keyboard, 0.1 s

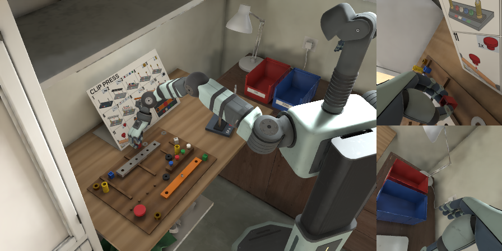R 671 773 1260, 0 100 0, -30 0 95, 81, tips 13 -10 103, 18 89 104, 3 90 105, -11 90 102. L -221 1038 989, 8 99 -7, 66 0 75, 13, tips 13 -27 104, 20 -52 105, 5 -52 105, -8 -35 48. Base. Camera 1091, 0 69 73, 100 0 0

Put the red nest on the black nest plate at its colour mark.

L> d6 r13 w2 e1 x13
